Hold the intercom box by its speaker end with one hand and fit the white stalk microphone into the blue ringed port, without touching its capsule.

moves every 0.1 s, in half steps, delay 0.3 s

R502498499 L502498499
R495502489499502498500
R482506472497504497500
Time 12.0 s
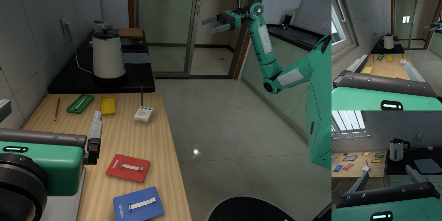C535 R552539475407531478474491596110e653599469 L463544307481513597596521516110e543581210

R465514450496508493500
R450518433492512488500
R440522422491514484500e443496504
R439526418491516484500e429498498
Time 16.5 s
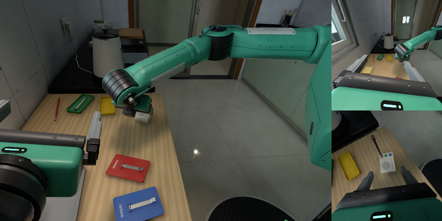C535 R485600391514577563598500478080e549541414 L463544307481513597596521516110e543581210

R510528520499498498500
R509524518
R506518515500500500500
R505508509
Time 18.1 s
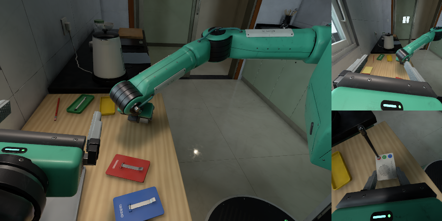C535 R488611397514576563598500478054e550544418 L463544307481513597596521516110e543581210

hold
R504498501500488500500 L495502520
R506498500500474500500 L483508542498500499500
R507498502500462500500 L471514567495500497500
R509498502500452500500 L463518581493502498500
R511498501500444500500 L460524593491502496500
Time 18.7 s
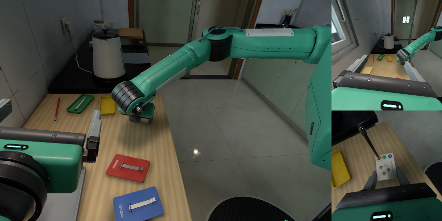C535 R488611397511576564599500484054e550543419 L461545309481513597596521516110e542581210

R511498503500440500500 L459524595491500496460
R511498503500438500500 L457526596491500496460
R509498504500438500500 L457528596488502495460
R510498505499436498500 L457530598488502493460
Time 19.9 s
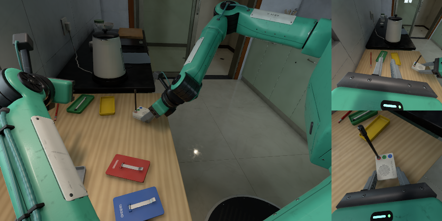C535 R492611399442577527542500591054e566526453 L434564366488539591599512508022e503576251

R503498510500438500500e537472535 L467560587478500490500
R501498510499446498500e528472523 L467564582477500492500
R500498508499452498500e522486519 L470572577477500492500
R502498506498462501500 L478574567481498493500
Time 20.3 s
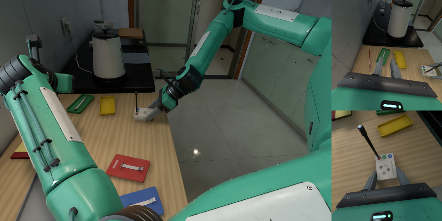C535 R493611401436577498497499600054e575522464 L426575385492553585600506506022e495572273

R501498504500474500500e505490503 L484574554484498494500
R500498500500488500500 L492560536
R501498498500496500500 L497544520
L502524508
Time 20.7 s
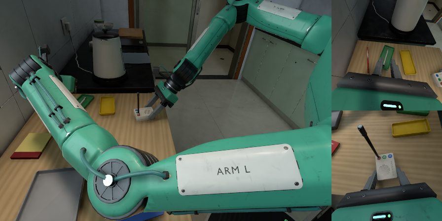C535 R492611403440577477465500594054e581518469 L420591401496564576600501505022e493567295

hold
L502496499
hold
L502498499
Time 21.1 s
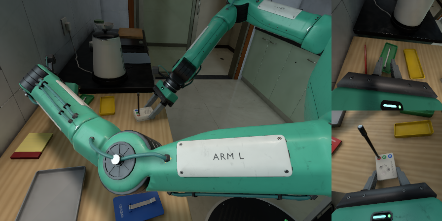C535 R492611403441577476462500592054e581517469 L420599405496566575600500505022e494567304

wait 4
L504496499
R501498498 L506494498
hold
R503500497
hold
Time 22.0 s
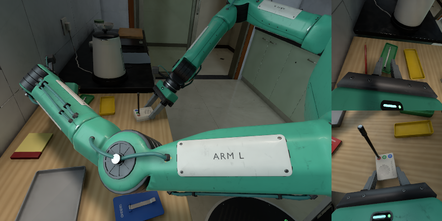C535 R492611403441577476462500592054e581517469 L419599405496566575600500505022e494567305

hold
L505500509500500500496
L506504521500498500500
L506510534500496500500
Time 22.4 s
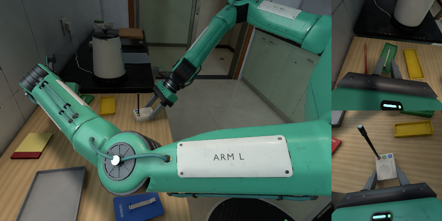C535 R492611402441577476462500593054e581518469 L420599405496567575600500505022e494567304

L506516542500494500500
L505522546500492500500
L505526546500490500500
L505530540502490501500
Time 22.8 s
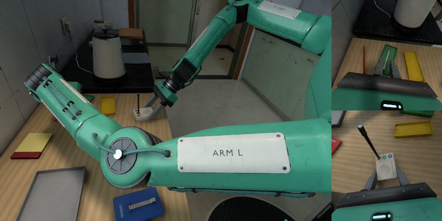C535 R492611402440577476462500593054e581518469 L420600409495566575600500506018e495567308

L504532530502490501500
L503530518
L503524510
L503516503500498500500
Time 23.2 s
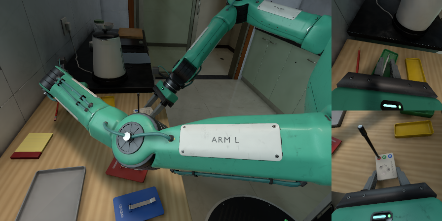C535 R492611402440577476462500592054e581518469 L421606419491566575599500512018e497567317

L504510501
hold
hold
L503502497500500500482
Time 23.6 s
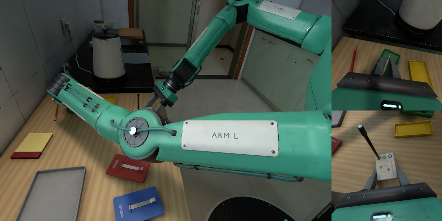C535 R492611402440577476462500592054e581518469 L421612422489566575599499515018e499567322

hold
hold
L505502496498500501500
hold
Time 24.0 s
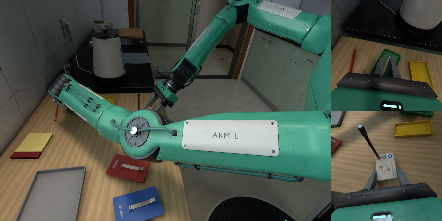C535 R492611402441577476462500592054e581518469 L421612422488565575599500516012e500567322

hold
L509482495497506505500
L512460492495516512500
L520442490490540530500
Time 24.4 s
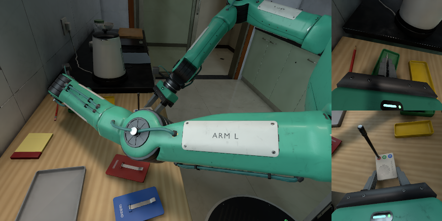C535 R492611402441577476462500592054e581518469 L421612422488565575599500516004e500568322

L532442487487564548500
L539450485486578558500e484472488
L543456483488584560500
L546462480490586559500
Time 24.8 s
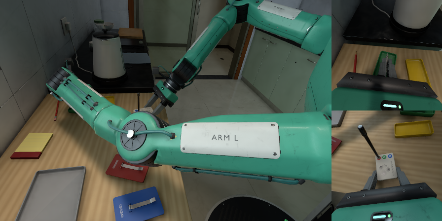C535 R492611402441577476462500592054e581518469 L422606421491567574599511502004e498566319

L549470482494588558500
L548474480498588557500
L551478481501590556500
L553482481505590553500
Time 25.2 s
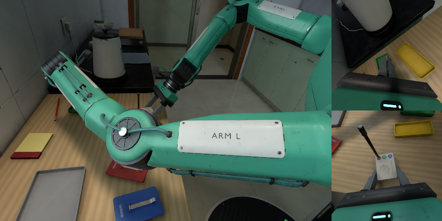C535 R492611402441577476462500592054e581518469 L431597418504572569570547447004e495563314

L555484480509592552500e495492491
L554486478512592551500
L554490478514592548500
L554492478517592545500
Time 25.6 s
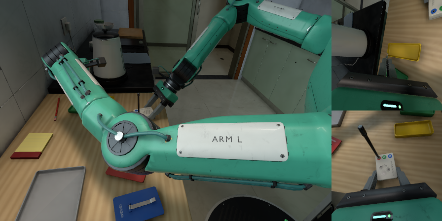C535 R492611402441577476462500593054e581518469 L441592414517576563502564423004e494562311

L555494480521594544500
L557496480525594543500
L557498480529594542500e501504496
L557502480531592537500e501504496
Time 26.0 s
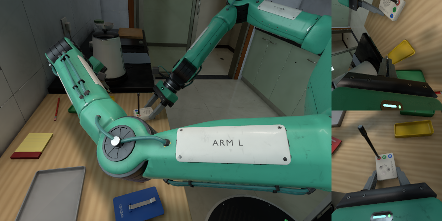C535 R492611402441577476462500592054e581518469 L451590409530577555436560452004e493563308

L557506482535592534500
L560510483537592533500
L558512483538588531500
L556518486536576523500
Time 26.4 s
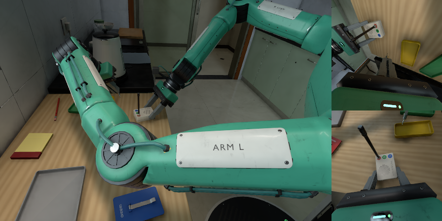C535 R492611402441577476462500593054e581518469 L463590405543577547410539518004e493564305

L551524489528558517500
L541526497517534510500
L528524502
L515514502
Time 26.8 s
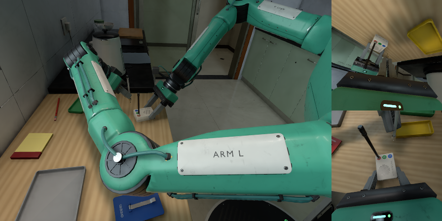C535 R492611402441577476462500592054e581518469 L474593402553576537435509575004e495569304

hold
L502498499
hold
hold
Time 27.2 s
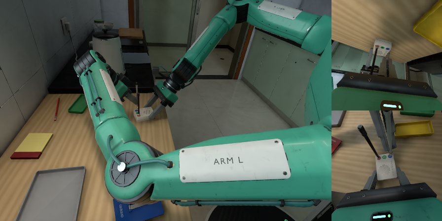C535 R492611402441577476462500592054e581518469 L480598402556575535447500585004e496573304

hold
L497500497
L494504493
L494506493
L496506495
L499506496
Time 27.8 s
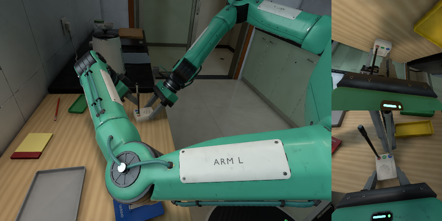C535 R492611402441577476462500592054e581518469 L480598402556575535447500585004e496573304

L501506498
L502506499
L502508499
hold
